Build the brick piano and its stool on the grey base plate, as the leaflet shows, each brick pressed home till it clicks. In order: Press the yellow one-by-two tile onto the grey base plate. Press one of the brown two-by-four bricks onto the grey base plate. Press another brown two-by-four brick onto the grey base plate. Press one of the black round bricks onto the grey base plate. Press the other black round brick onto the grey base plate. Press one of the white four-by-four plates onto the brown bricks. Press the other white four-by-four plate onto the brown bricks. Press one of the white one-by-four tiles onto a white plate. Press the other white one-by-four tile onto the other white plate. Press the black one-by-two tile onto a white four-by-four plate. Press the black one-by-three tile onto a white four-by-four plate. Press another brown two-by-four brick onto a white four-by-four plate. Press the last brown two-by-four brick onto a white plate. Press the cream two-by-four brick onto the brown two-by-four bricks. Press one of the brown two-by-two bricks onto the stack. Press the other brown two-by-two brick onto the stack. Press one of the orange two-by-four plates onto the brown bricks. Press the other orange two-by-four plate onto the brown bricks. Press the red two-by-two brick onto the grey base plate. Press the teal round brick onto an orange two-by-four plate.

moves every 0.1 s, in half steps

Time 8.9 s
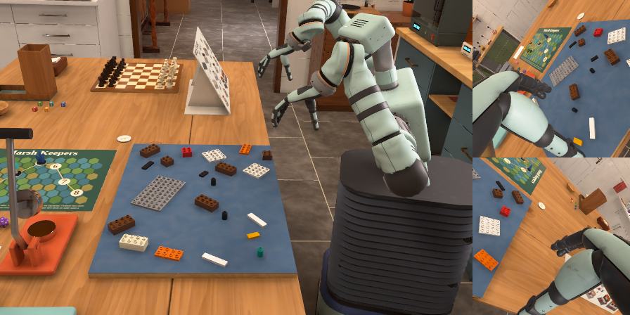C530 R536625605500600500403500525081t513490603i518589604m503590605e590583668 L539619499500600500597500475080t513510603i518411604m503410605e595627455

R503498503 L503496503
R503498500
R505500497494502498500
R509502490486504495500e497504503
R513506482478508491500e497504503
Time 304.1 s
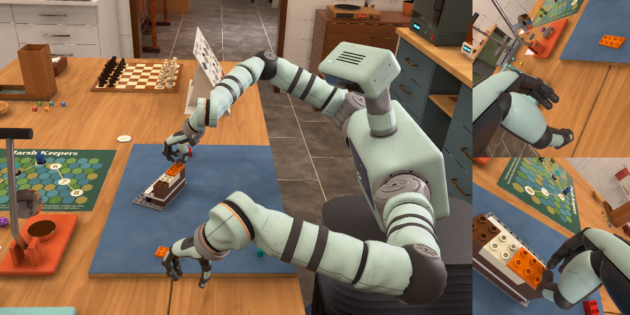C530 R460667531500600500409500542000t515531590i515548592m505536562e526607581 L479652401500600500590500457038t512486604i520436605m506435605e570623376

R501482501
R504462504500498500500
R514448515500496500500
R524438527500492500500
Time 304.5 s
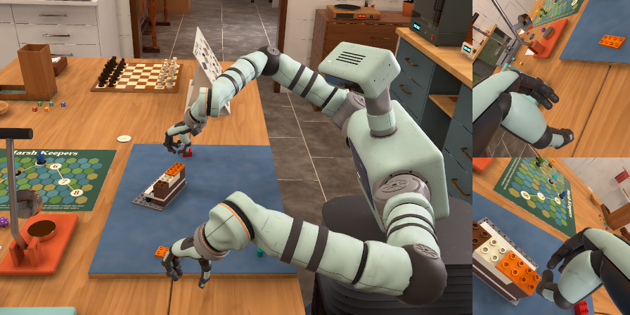C530 R461659533500600500408500540000t515531590i515548592m505536562e528604583 L479652401500600500590500457038t512486604i520436605m506435605e570623376

R532434539500488500500
R541436550500484500500
R547440555500484500500
R547440555500484500500
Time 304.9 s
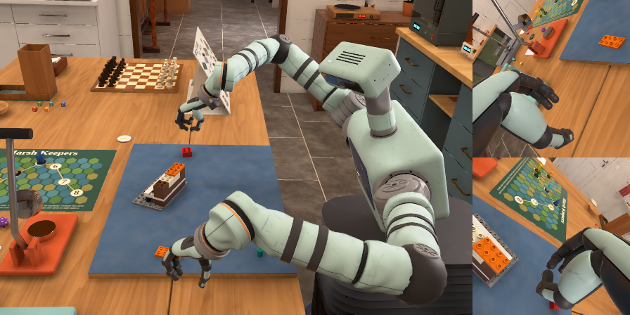C530 R470645544499600500404499529000t515531590i515548592m505536562e537599596 L479652401500600500590500457038t512486604i520436605m506435605e570623376

R544446553500484497500
R541452550500484497500
R535462542501486499500
R526470531501490499500
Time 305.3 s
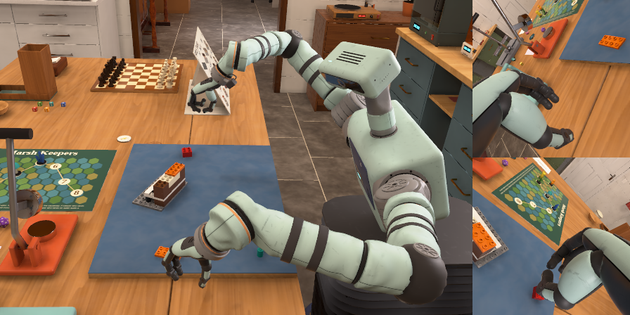C530 R478636553499600500402499518000t515531590i515548592m505536562e547598608 L479652401500600500590500457038t512486604i520436605m506435605e570623376

R514484518
hold
R501496501
hold
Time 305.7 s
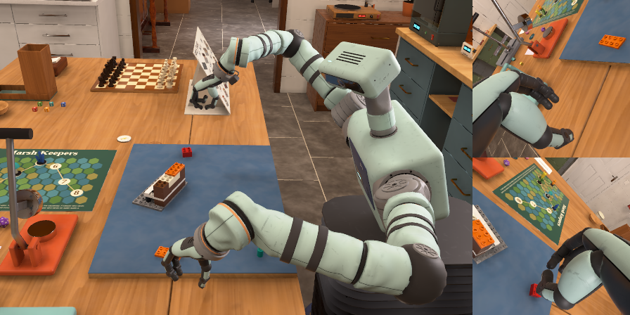C530 R479634555500600500401500517000t515531590i515548592m505536562e549598610 L479652401500600500590500457038t512486604i520436605m506435605e570623376

Li500499500
Lt500503500i499496501m499504498
Lt500510501i497488502m498517489
Lt500518500i496482500m499524476
Lt500520499i494483499m500523465
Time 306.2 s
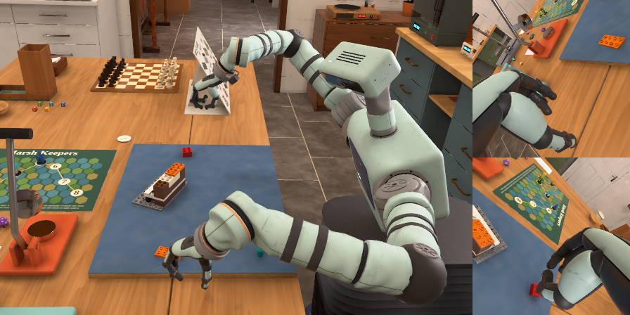C530 R479634555500600500401500517000t515531590i515548592m505536562e549598610 L479652401500600500590500457045t512495605i518424607m504451594e570623376

Lt500515498i495487497m501512470
Lm501502484
Lm500502494
Lm500501497
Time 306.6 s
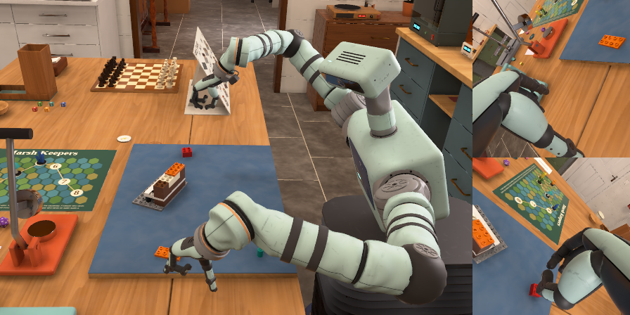C530 R479634555500600500401500517000t515531590i515548592m505536562e549598610 L479652401500600500590500457060t512510603i513411604m505463565e570623376

L502498504500498500500t501498501i500503501
L498498517500486500500t501493501i500508501
L493498532500474503500t501490498i500511497
L491498540500468503500t500489494i500513491
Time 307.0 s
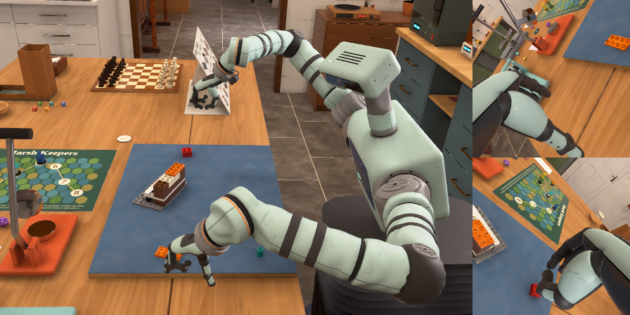C530 R479634555500600500401500517000t515531590i515548592m505536562e549598610 L478652405499600500594501467051t513505604i513419605m505464563e569623376

L491498543501466501500i500512487
L490498542502464504500t500496495i500509490
L491498540502464504500t497501492i500503495
L491500543501464501500t499503490i500502499
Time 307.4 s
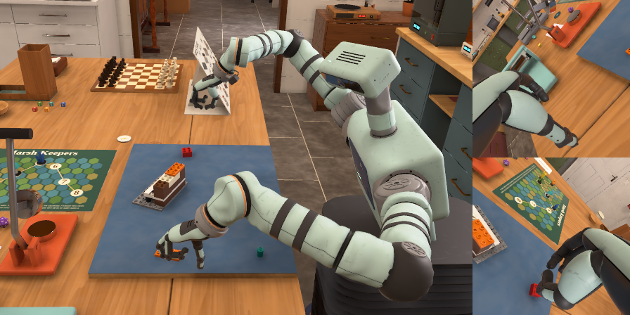C530 R479634555500600500401500517000t515531590i515548592m505536562e549598610 L475653414497600501600503494031t514492604i513432592m505464563e565623378

L490500542501464501500t499500488
L490500542502464504500t499499493i500501500
L491500543503464503500t500497495
L491500543503466503500t500496497
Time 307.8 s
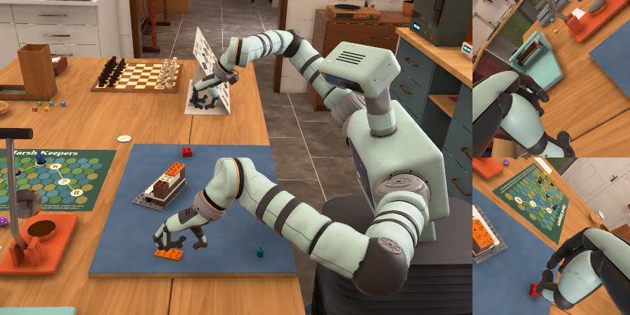C530 R479634555500600500401500517000t515531590i515548592m505536562e549598610 L473654423496600502598504522030t513492592i513433592m505464563e556624382

L491500540503466503500t500498500i500503499m500500499
L491502540501464501500t500499500i500500499
L490502542501464501500t500499500i500499500
L490502542503464503500
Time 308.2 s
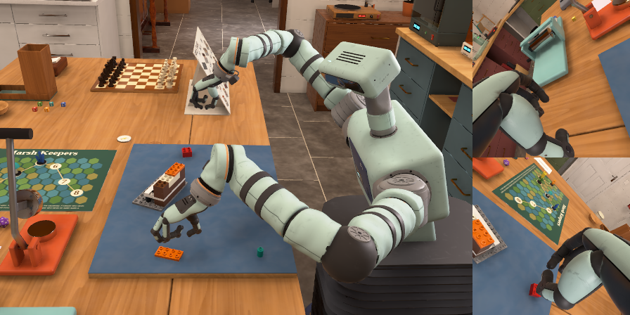C530 R479634555500600500401500517000t515531590i515548592m505536562e549598610 L470655432494600502588504547028t513489591i513434591m505464562e546624389

L490504542503464503500
L491504543503464503500
L492504542503464503500
L491504540504466501500
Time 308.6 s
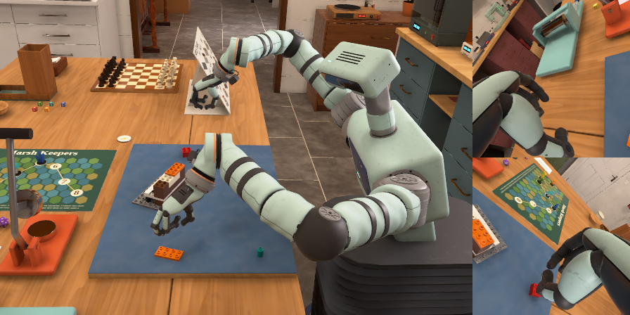C530 R479635555500600500401500517000t515531590i515548592m505536562e549598610 L467656441492600502571504570027t513488591i513433592m505464562e536621399

L490506542504466501500
L491506540503464503500
L491508540503464503500
L491512540504464501500
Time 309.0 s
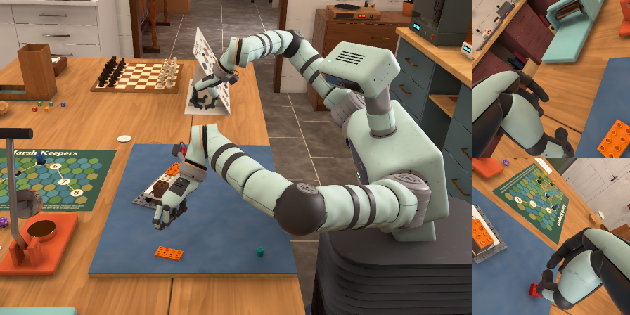C530 R479635555500600500401500517000t515531590i515548592m505536562e549598610 L464658450490599503550502587027t513488591i513433592m505464562e529617412

L492518539504466501500
L493538534503472503500e479488559
L496558526503480503500e486484552
L499570513501488501500e489502533
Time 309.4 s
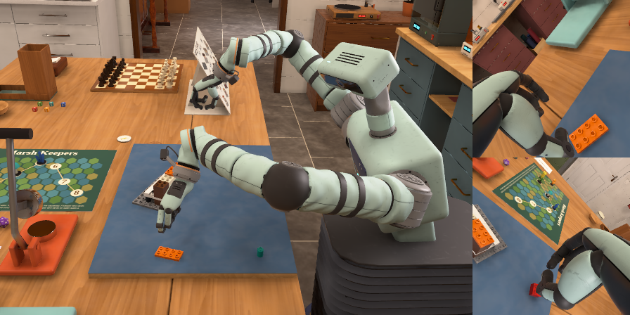C530 R479635555500600500401500517000t515531590i515548592m505536562e549598610 L462668458489599503529500596027t513488591i513433592m505464562e524614424

L501572501e486524519
L503562497e489526509
L504544498
L503520500
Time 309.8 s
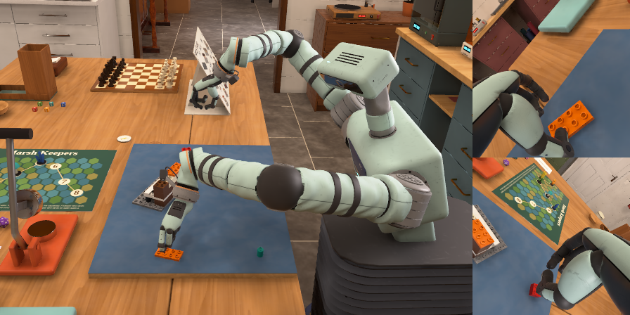C530 R479635555500600500401500517000t515531590i515548592m505536562e549598610 L462682458488599503527500596027t513488591i513433592m505464562e523617427

L503504500
hold
hold
hold
hold
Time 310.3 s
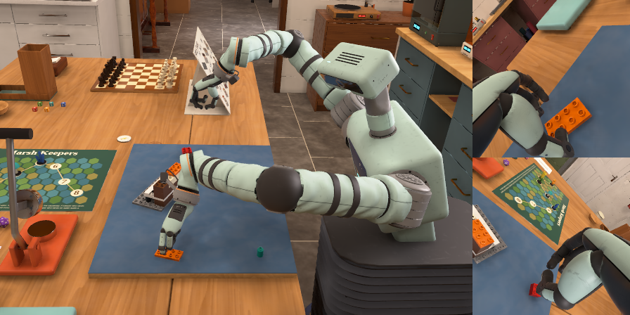C530 R479635555500600500401500517000t515531590i515548592m505536562e549598610 L462683458488599503528500596027t513488591i513433592m505464562e522618427

L503512500
L503526500501502501500
L503528500
L503522500e495512509
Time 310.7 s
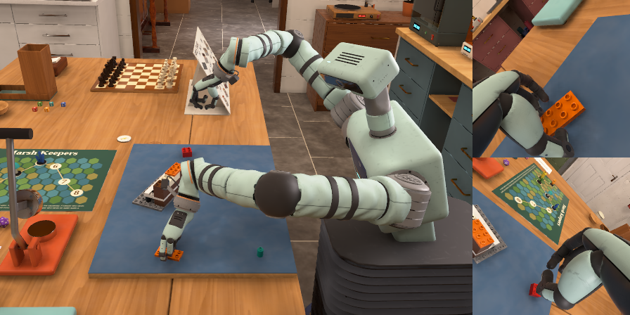C530 R479635555500600500401500517000t515531590i515548592m505536562e549598610 L462689458488599504528500596027t513488591i513433592m505464562e522621426

L503516500
L501508499
L501504499
R501498499
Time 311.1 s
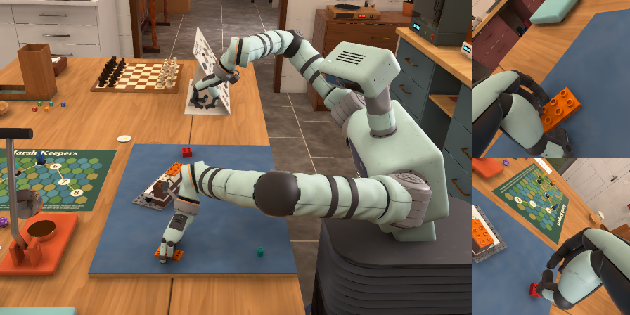C530 R479634555500600500401500517000t515531590i515548592m505536562e549598610 L462690459488599504528500596027t513488591i513433592m505464562e521621427

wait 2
Lt500497500i500503500
Lt501495500i501505500
hold
Li501505500
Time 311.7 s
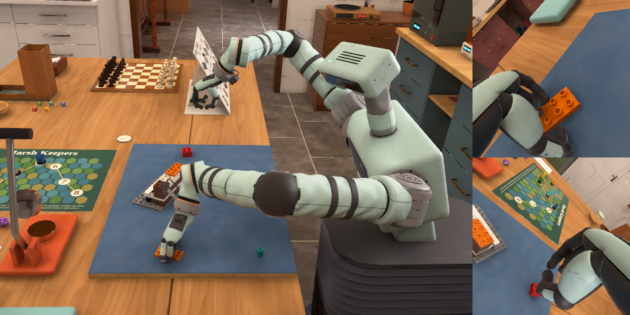C530 R479635555500600500401500517000t515531590i515548592m505536562e549598610 L462690459488599504529500596024t513487590i514437591m505464562e521621427

Li500505500
Li500505500
Lt500502500i500505500
Li501505500
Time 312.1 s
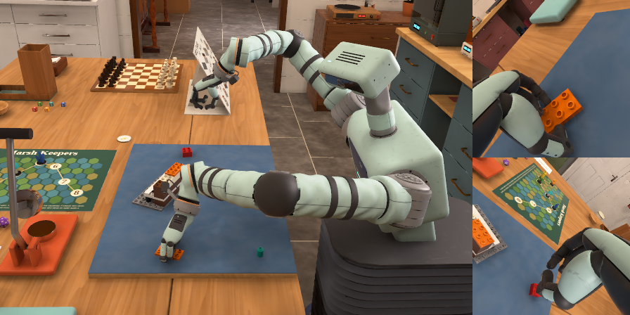C530 R479635555500600500401500517000t515531590i515548592m505536562e549598610 L462690458488599504528500596020t514485590i514442591m505464562e521621427

Li501505500
Li501505500
Lt500498500i500502499
Lt500494499i500504497m500500498
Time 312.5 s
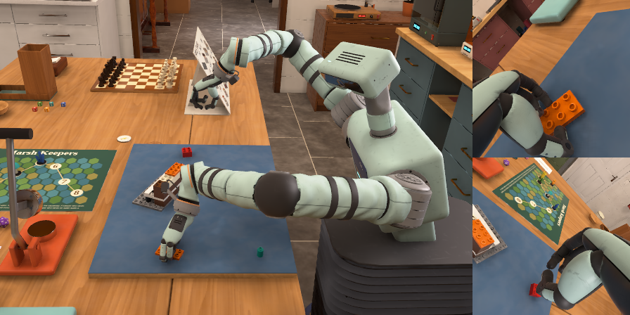C530 R479635555500600500401500517000t515531590i515548592m505536562e549598610 L462690458488599504528500596019t514486590i515445592m505464562e521621427

Lt500491499i501507496m500500497
hold
Lt501492498i502511496m500500497
hold
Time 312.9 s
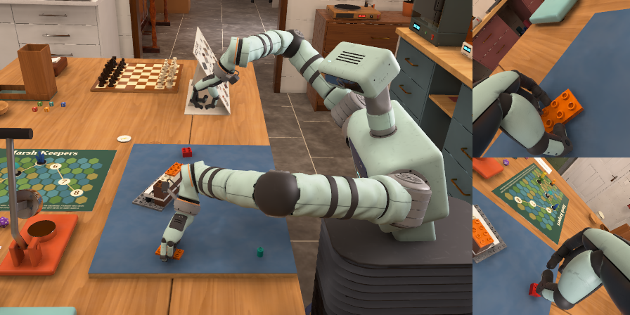C530 R479635555500600500401500517000t515531590i515548592m505536562e549598610 L462690459488599504529500596017t514483591i514443591m505464559e521621427

Lm500500497
L501498496
L501492496
L503478497t500493497m500500498
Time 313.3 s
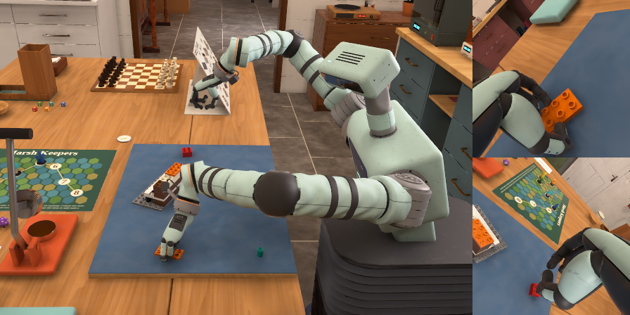C530 R479635555500600500401500517000t515531590i515548592m505536562e549598610 L462690458488599504528500596016t515482591i515443592m505464556e521621427

L503462500
L503436500
L503416500t499493497m500499498
L501406501
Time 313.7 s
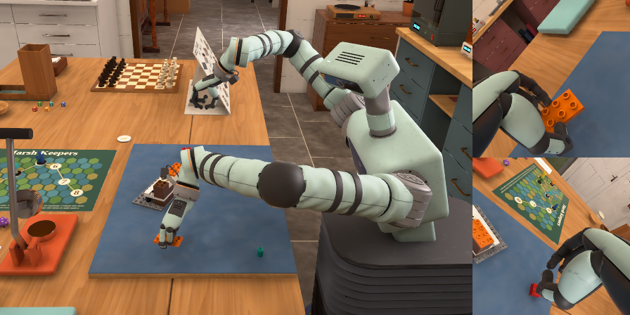C530 R479635555500600500401500517000t515531590i515548592m505536562e549598610 L462677458488599504529500596016t515482591i515443592m505464554e524614426

L500406506500506497500
L498430520500518497500
L495458533500530497500
L494476537498536496500
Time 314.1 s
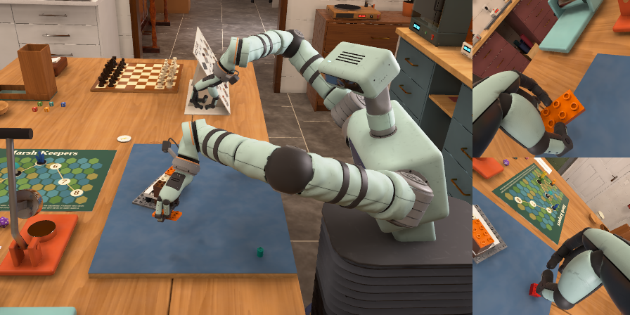C530 R479635555500600500401500517000t515531590i515548592m505536562e549598610 L461662463490599505541499591017t515482592i515443592m505463553e526608427

L495484539498536496500
L495488539500534497500
L495490539501536499500
L495490539503536497500
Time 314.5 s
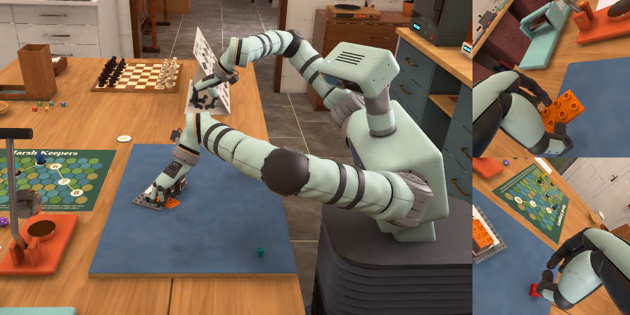C530 R479635555500600500401500517000t515531590i515548592m505536562e549598610 L459660472495600506564498576017t515482592i515443592m505463553e525610428

L494492537503536497500
L494494537503536500500
L495496539503534500500
L495494539504534498500
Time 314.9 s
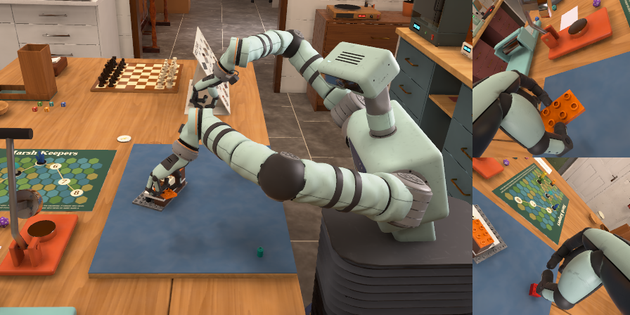C530 R479635555500600500401500517000t515531590i515548592m505536562e549598610 L458659481499600509583496556017t515482592i515443592m505463553e523613429

L494496537504536498500
L495498536504536498500
L495498536504536498500
L495498539506536500500
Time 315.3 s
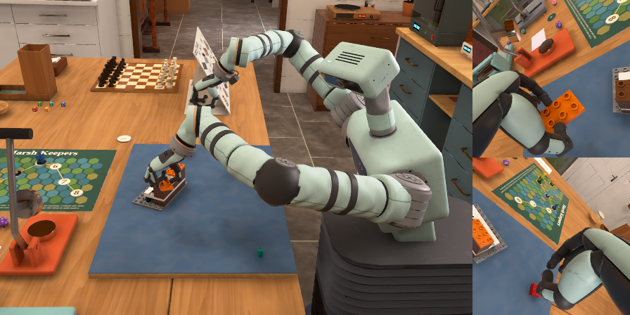C530 R479635555500600500401500517000t515531590i515548592m505536562e549598610 L456659489504599511595493531017t515482592i515443592m505463553e522617431

L495500539506534500500
L494500537506534500500
L494502537506536500500
L494504537506536500500
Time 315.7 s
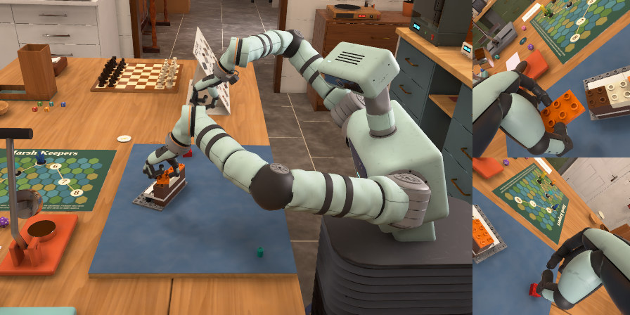C530 R479635555500600500401500517000t515531590i515548592m505536562e549598610 L454659498508599513600492504017t515482592i515443592m505463553e520622434

L495504539508534500500t498493496m500499500
L495506539508534500500
L495510536507534501500
L495516536507534501500
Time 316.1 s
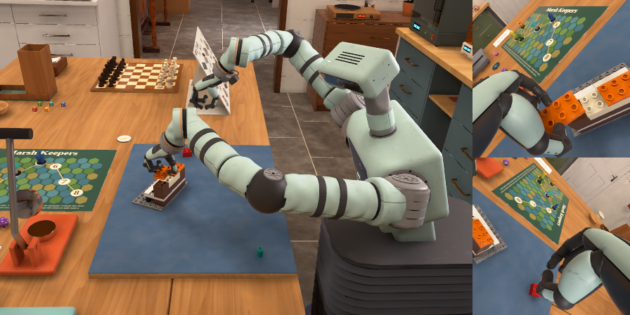C530 R479635555500600500401500517000t515531590i515548592m505536562e549598610 L453661507512598515597492477017t513482592i515443592m505462553e518628438

L496522534507532501500
L498528523506522502500
L500530508504510501500
L503516503
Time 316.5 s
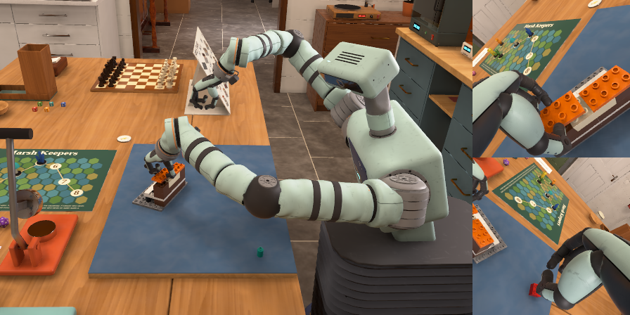C530 R479635555500600500401500517000t515531590i515548592m505536562e549598610 L451668513515598517591493460017t513482592i515443592m505462553e517634442

hold
hold
hold
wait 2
L504496496
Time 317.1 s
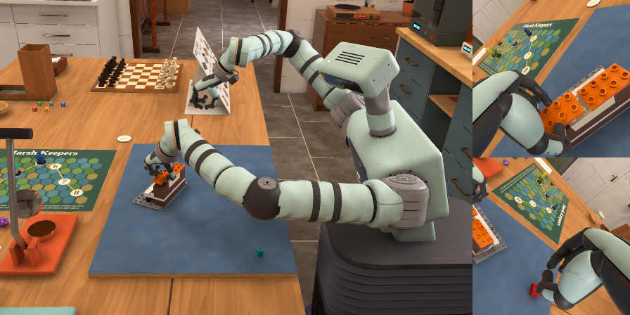C530 R479635555500600500401500517000t515531590i515548592m505536562e549598610 L452669513515597517591493460017t513482592i515443592m505462553e517635442

hold
hold
hold
L504504504500496497500
L503510508501492493500
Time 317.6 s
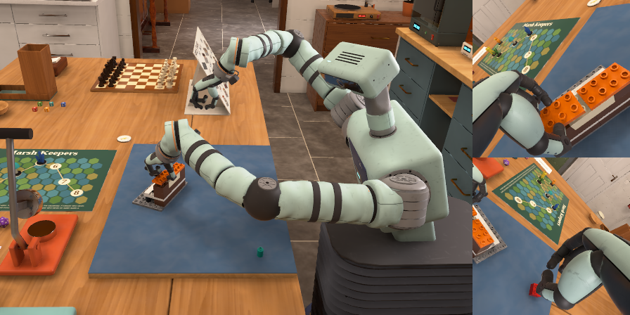C530 R479635555500600500401500517000t515531590i515548592m505536562e549598610 L452669513515597517592492461017t513482592i515443592m505462553e517635442

L503506505500492494500
L504502501
hold
L504498498
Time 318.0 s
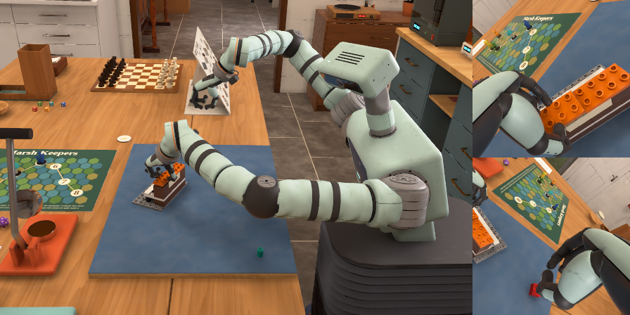C530 R479635555500600500401500517000t515531590i515548592m505536562e549598610 L452671514517597517593490464017t513482592i515443592m505462553e517635444

L504500498
hold
L503500500
L503502500
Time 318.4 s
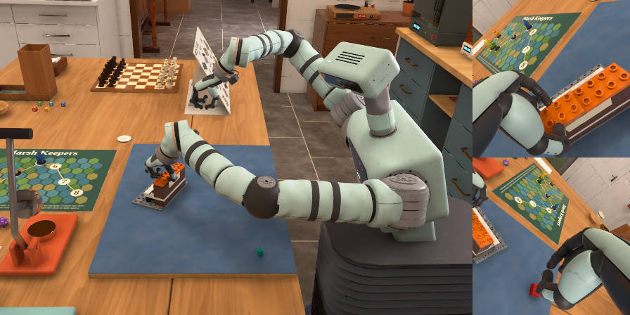C530 R479635555500600500401500517000t515531590i515548592m505536562e549598610 L452671514517597517593490464017t513482591i515443592m505462553e517635444

L504504498t500493496i501511496
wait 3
L503502500t501495497i502509497
L503498500t500498499i500503499
Lt500501500i500499500
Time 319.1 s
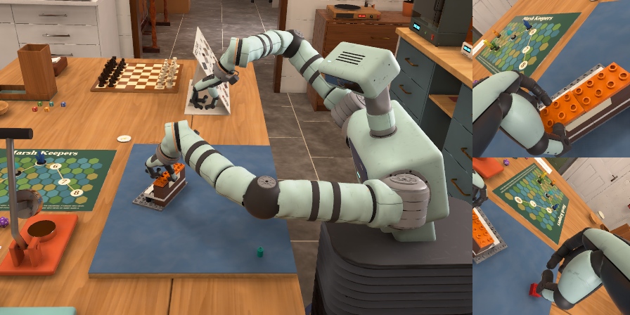C530 R479635555500600500401500517000t515531590i515548592m505536562e549598610 L452671514517597517593490464017t513482591i514443592m505462553e517635444

L503496500t500502500
L501486499t500503500i500498500
L504476498t500503500i500497500
Lt499504500i499494500m500501502
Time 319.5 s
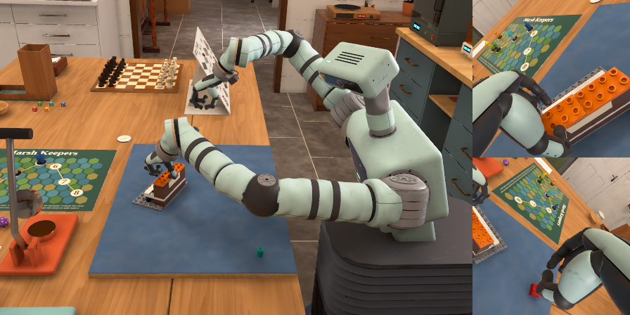C530 R479635555500600500401500517000t515531590i515548592m505536562e549598610 L452669514517597517593490464022t513485591i514440592m505462553e517634444

L504492498t500501499i499495499m500501505
hold
Lm500500505
Lt501497500i500503500m500500506
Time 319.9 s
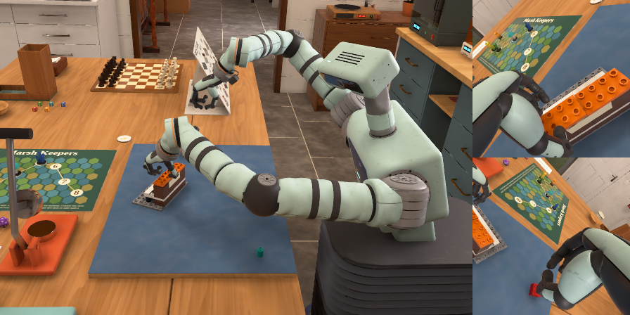C530 R479635555500600500401500517000t515531590i515548592m505536562e549598610 L452669514517597517593490464024t513486590i513436591m505463559e517634444

L506496500496500507500t501492500i501509500
L506496502491500513500t502489500i502512500
L507496504487500515500i501512500
L507496504484500515500t501494500i501505500
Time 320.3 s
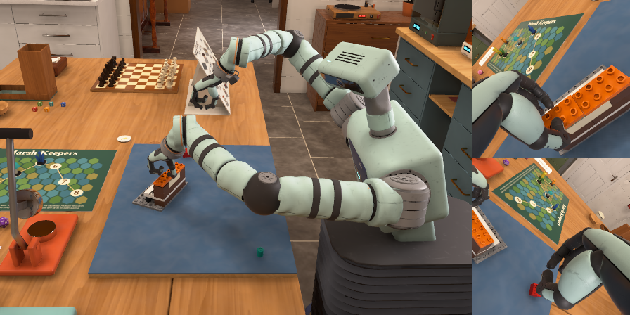C530 R479635555500600500401500517000t515531590i515548592m505536562e549598610 L453669515508599510594496465007t515476590i515448592m505463563e517633444

L506496502484500515500t500495500i500505500
L506498502485500514500t500495500
L506498500491500508500t499504499i500503499
L506498500t501498497i502509496m500500498
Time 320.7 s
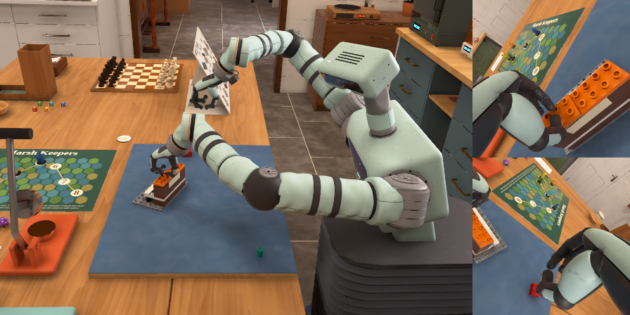C530 R479635555500600500401500517000t515531590i515548592m505536562e549598610 L453669515500600501594500465003t514473590i515451591m505463562e517631445

L503502500t500499500i500501500m500501500
L501504499t500498501
L503506497t500499502m500500501
L503508497t500499500i499500500
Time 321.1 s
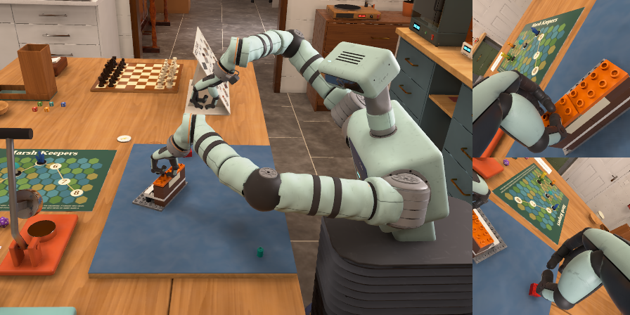C530 R479634555500600500401500517000t515531590i515548592m505536562e549598610 L453669516500600501594500465000t515470590i516453591m505464562e517631445

L503512497t501497498i501504498m500500498
L501516499t501495497i501506497m500500497
L500518497i501504499
L500520497t500498500i500501501m500500497
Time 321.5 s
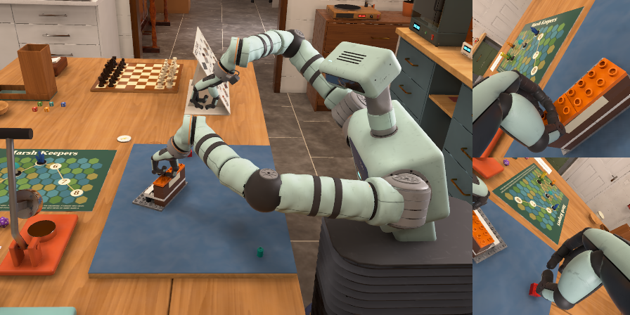C530 R479635555500600500401500517000t515531590i515548592m505536562e549598610 L453671516500600501594500465000t515467587i517458587m505464560e517632445

L500522497t500499502i500499502m500500497
L501524496t500500502
L500528497m500500497
L500528497
